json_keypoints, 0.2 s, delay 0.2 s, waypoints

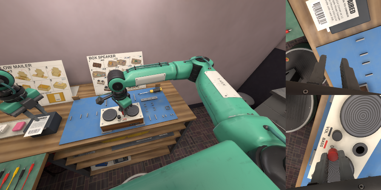R 481 -31 125, 0 -1 -100, 90 44 -1, 19. L 536 345 181, -1 0 -100, 82 -57 0, 27. Base. Camera 133 -24 574, 68 -23 -70, -32 -95 0
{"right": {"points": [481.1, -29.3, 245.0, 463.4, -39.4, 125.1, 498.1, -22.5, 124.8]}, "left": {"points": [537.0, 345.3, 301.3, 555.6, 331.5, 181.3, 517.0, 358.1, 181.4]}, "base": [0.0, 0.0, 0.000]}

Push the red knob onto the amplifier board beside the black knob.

{"right": {"points": [479.9, -28.1, 237.1, 470.0, -33.6, 117.2, 488.2, -24.9, 117.0]}, "left": {"points": [537.3, 342.7, 301.7, 555.6, 330.5, 181.4, 517.1, 357.1, 182.0]}}
